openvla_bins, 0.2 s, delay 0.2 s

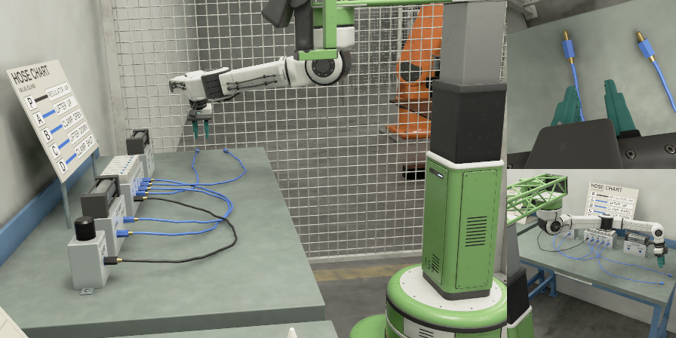R -206 -137 2062, 4 86 51, 100 -5 1, 32. Base. Camera 503, -4 -96 -27

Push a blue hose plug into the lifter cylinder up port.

128 128 128 128 128 128 86 132 121 128
